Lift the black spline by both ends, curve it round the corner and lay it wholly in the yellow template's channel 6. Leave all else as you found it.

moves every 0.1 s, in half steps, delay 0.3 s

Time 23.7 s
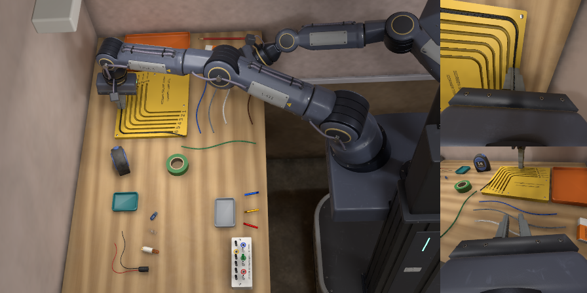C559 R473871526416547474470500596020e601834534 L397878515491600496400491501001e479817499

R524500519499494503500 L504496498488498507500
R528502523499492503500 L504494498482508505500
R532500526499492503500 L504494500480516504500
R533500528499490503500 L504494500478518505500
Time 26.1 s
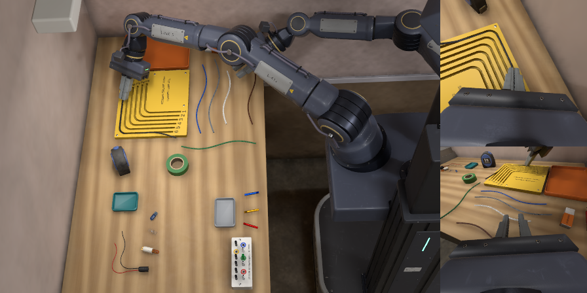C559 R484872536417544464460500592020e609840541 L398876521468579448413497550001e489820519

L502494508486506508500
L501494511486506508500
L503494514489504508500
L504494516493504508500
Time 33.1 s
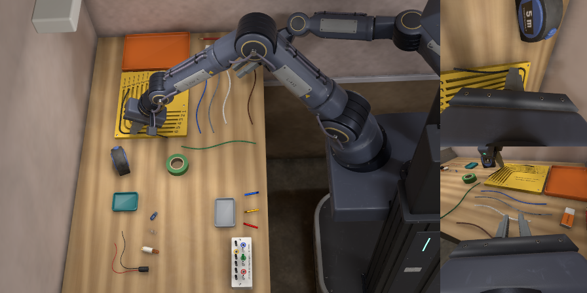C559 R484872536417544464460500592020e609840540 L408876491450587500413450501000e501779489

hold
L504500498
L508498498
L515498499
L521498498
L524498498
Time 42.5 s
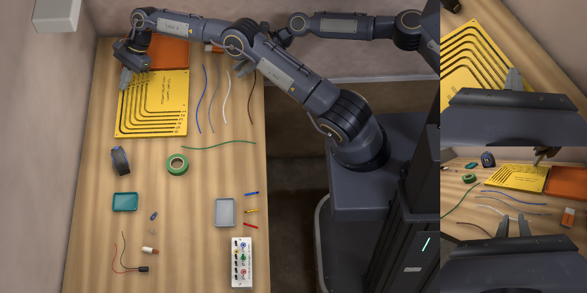C559 R484872536417544464460500592020e609840541 L397876530457579456428500569000e491816521

L501500493
hold
hold
hold
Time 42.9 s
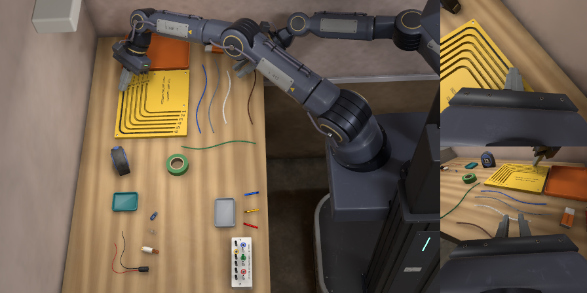C559 R484872536417544464461500592020e609840541 L397876530457579456428500569000e491816521

hold
L500492496
L500484496500504500500
L501482497501516497500
L504486498503530496500
L504492498504536495500
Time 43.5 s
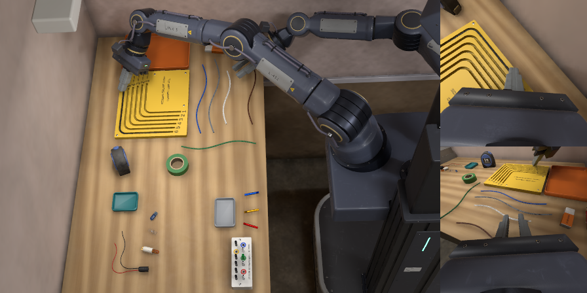C559 R484872536417544464460500592020e609840540 L396876529457579456428500569000e491816521

L504494498504538498500
L501498497502538499500
L502498499503538501500
L501496497501538502500
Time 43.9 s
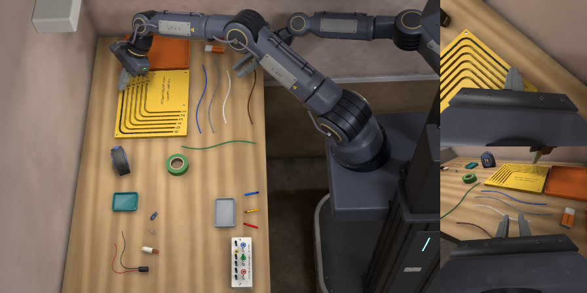C559 R484872536417544464460500592020e609840541 L396874529451581467444500583000e494806519

L502496499500538504500
L501498497500538504500
L503498496498538505500
L503500496498536508500
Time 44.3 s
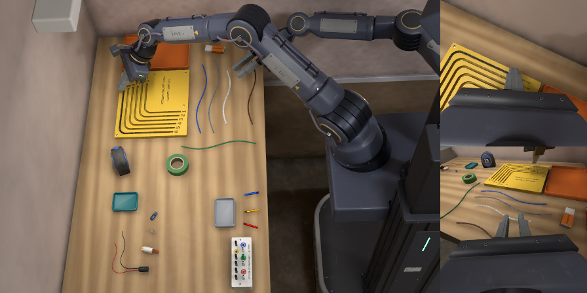C559 R484872536417544464460500592020e609840541 L396874529443581482470500595000e497797513

L504502498499532507500
L502500499500518504500
hold
hold
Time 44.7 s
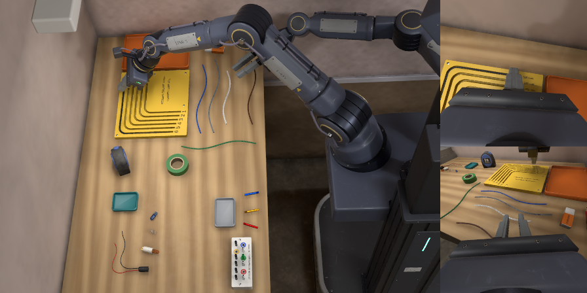C559 R484872536417544464460500592020e609840540 L396874529437578498496500600000e498790507

L503498496500500500500
hold
L501504497
L502510499
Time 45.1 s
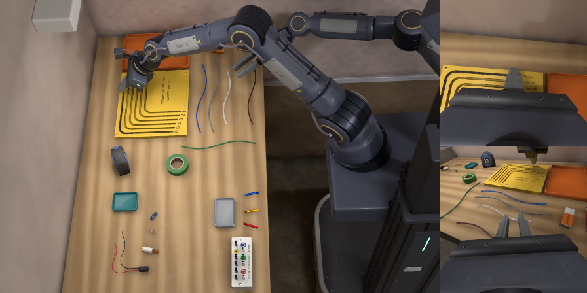C559 R484872536417544464460500592020e609840540 L396874529436577501502500600000e497789505

L502510499
L504504498
L503502496
L502502499
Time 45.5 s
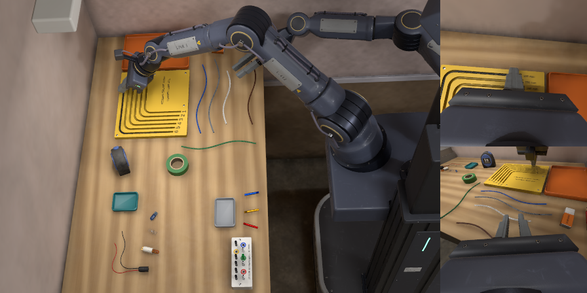C559 R484872536417544464460500592020e609840540 L396876529436577501502500600000e497790505

L501504497
hold
hold
L504504498500500500500
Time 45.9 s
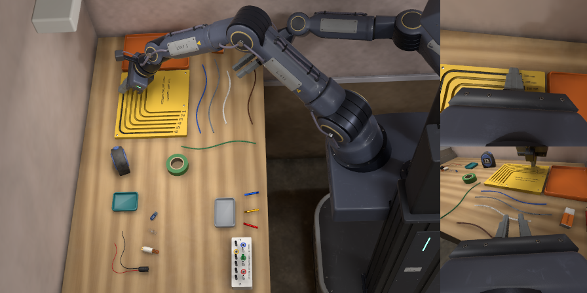C559 R484871536417544465461500592020e609840540 L396876529436577501502500600000e497790506

L505504497
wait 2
L504498495
L502494495
L502494495
L503498496
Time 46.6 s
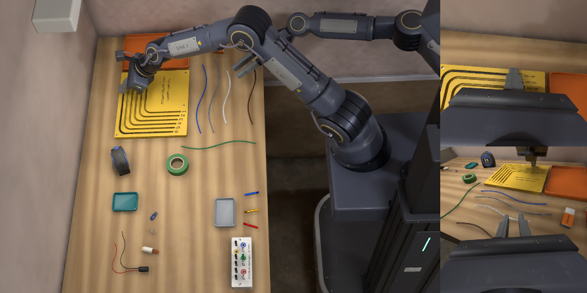C559 R484872536417544464460500592020e609840540 L396876529435576501502500600000e497790506

L503504496
L501506497
hold
hold
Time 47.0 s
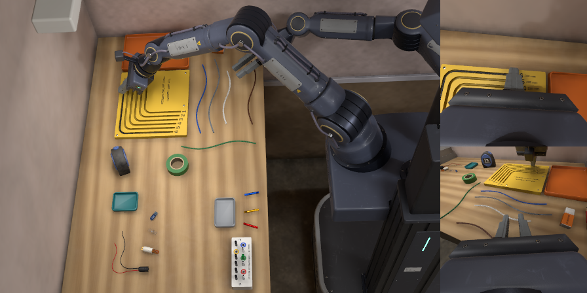C559 R484872536417544464460500592020e609840540 L396876528436577501502500600000e497790505

L504488498
L505474497500500500540
L512458493500502500500e516478491
L525452487500504500500
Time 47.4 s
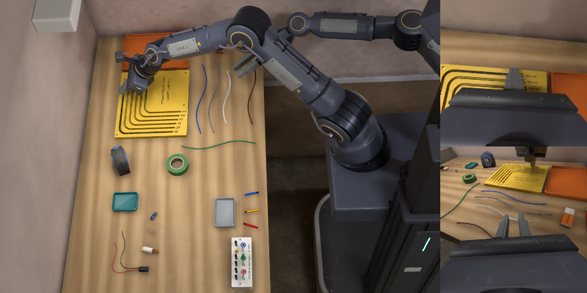C559 R484872536417544464461500592020e609840540 L396877528436577501502500600000e497790505

L542448477500506500500
L558444469500508500500
L569444463500510500500
L570448462500510500500
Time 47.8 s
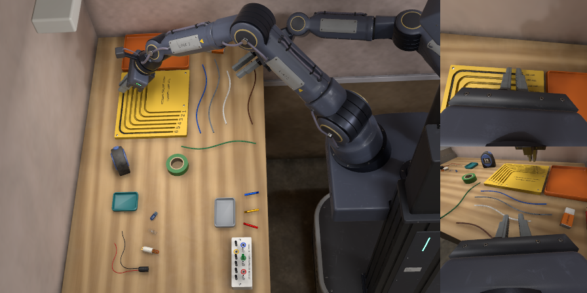C559 R484872536417544464460500592020e609840540 L398870527436577502503500600016e500785503

L572452461500508500500
L570456462500508500500
L558464469500508500500
L542476477499506498500
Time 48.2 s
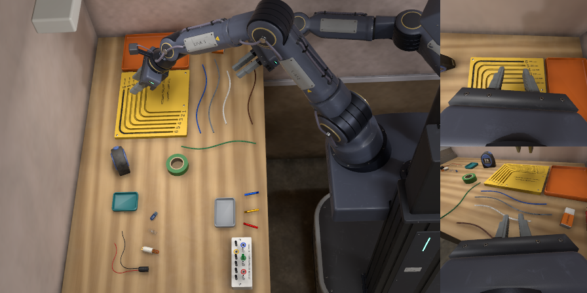C559 R484872536417544464460500592020e609840540 L411859520436576506510500600040e511772493

L526486488
hold
hold
hold
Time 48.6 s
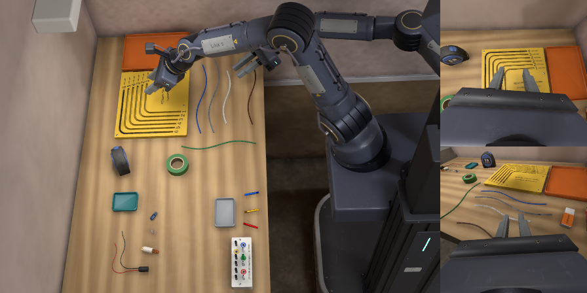C559 R484872536417544464460500592020e609840540 L424852514436577510515500599040e522764480

hold
hold
hold
hold
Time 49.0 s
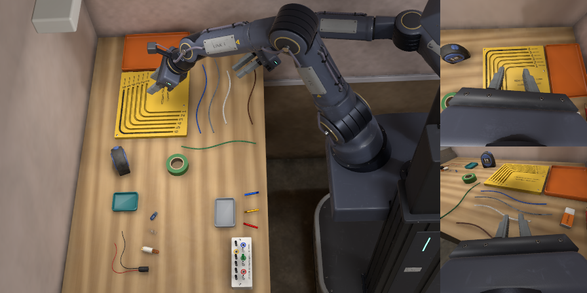C559 R484872536417544464460500592020e609840540 L425851514437577510515500599040e522764480

hold
hold
hold
hold
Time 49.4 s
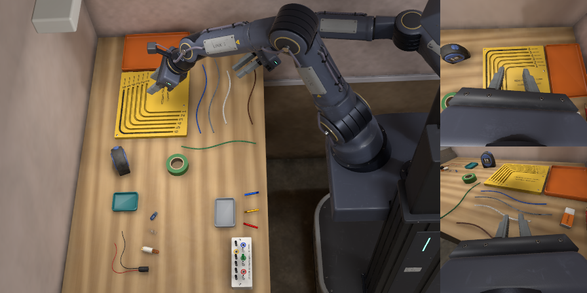C559 R484872536417544464460500592020e609840540 L425851514437577510515500599040e522764480

done
